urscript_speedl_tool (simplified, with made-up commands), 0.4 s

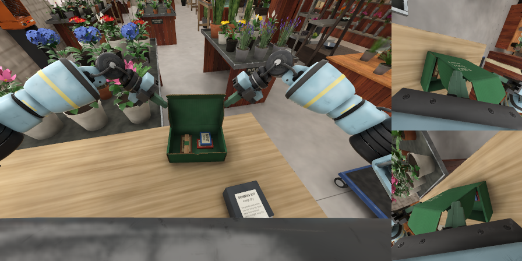R 128 338 428, -63 77 8, 77 63 -9, 0. L -126 338 422, 62 77 12, 76 -64 13, 0. Base. Head 0 50. Camera 548, 0 77 64, 100 0 0

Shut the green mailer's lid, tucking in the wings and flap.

right: speedl(in_tool([-0.108, 0.031, 0.013, 0.00, 0.00, 0.00]), a=5)
right: rq_move(255)
left: speedl(in_tool([-0.110, -0.031, 0.009, 0.00, 0.00, 0.00]), a=5)
left: rq_move(255)
set_base([0.000, 0.000, 0.000])
set_head([0.00, 0.00])
